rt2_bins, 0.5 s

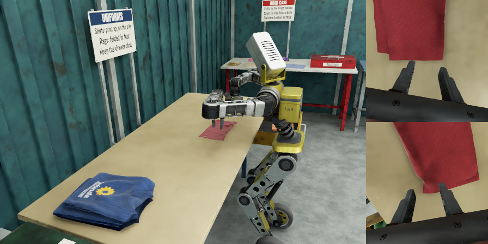R 312 -145 914, 6 9 -99, 98 -20 5, 43. L 334 118 913, 3 -10 -99, -98 20 -5, 43. Base. Camera -182 1711 1620, 40 -84 -37, -91 -41 -5

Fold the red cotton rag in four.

0 128 152 125 127 131 62 149 147 128 124 129 129 61 155 128 128 128
